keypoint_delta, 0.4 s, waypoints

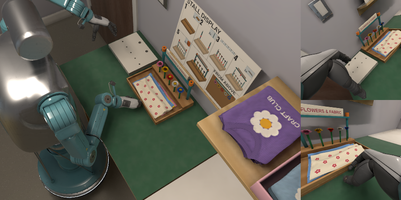R -55 1375 810, 25 77 59, 92 0 -39, 13, tips 15 26 124, 15 64 125, 7 44 74. L -221 1170 1075, 5 99 -13, -94 0 -34, 96, tips 15 12 123, 22 -104 125, 4 -107 125. Base. Camera 1399, 1 86 51, 100 -2 0

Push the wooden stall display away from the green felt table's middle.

R511500506494500504507500499t500500500i500513501m500500500 L501500501t500500500i500499500m500500500 B500500500
